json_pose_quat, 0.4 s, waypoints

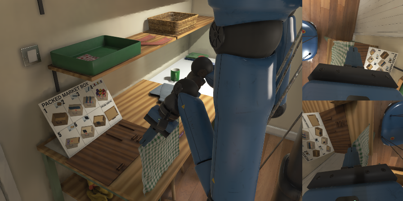R 346 -107 312, 41 0 -91, -91 0 -41, 2. L 345 125 313, 46 29 -84, 87 0 49, 2. Base. Camera 3 654 815, 45 -75 -48, -86 -52 0
{"right": {"position": [0.346, -0.107, 0.312], "rotation": [0.147, -0.694, 0.690, -0.146], "gripper": 0.002}, "left": {"position": [0.345, 0.125, 0.313], "rotation": [0.074, 0.651, 0.703, 0.277], "gripper": 0.002}, "base": [0.000, 0.000, 0.000]}

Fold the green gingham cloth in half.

{"right": {"position": [0.344, -0.098, 0.299], "rotation": [0.144, -0.694, 0.691, -0.141], "gripper": 0.000}, "left": {"position": [0.343, 0.135, 0.306], "rotation": [0.065, 0.654, 0.703, 0.272], "gripper": 0.001}}
